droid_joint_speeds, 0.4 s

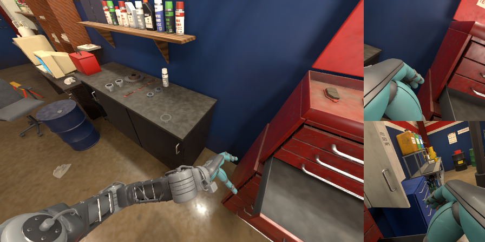R joints -3 36 29 143 -6 -97 96, 425 -537 372, 80 -23 -56, -15 -97 19, 96, tips 15 -12 123, 21 106 124, 4 106 125, -13 107 122. L joints 16 22 -36 135 2 -71 91, 488 8 270, 38 -74 -55, -91 -39 -9, 96, tips 15 12 123, 21 -106 124, 4 -106 125, -13 -107 122. Torso joints 463. Base. Head 38 45. Camera 224 50 730, 56 43 -71, 61 -79 0

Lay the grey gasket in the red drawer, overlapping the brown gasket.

[-0.01, 0.00, 0.02, 0.00, 0.01, 0.01, -0.01, 0.00, 0.000, 0.000, 0.000, 0.000, 0.000, 0.000, 0.000, 0.000, 0.000, 0.000, 0.000, 0.000, 0.00, -0.01, -0.01, 0.00, -0.02, 0.00, 0.01, 0.00, 0.000, 0.000, 0.000, 0.000, 0.000, 0.000, 0.000, 0.000, 0.000, 0.000, 0.000, 0.000, 0.000, 0.246, 0.009, -0.031, 0.00, 0.00]
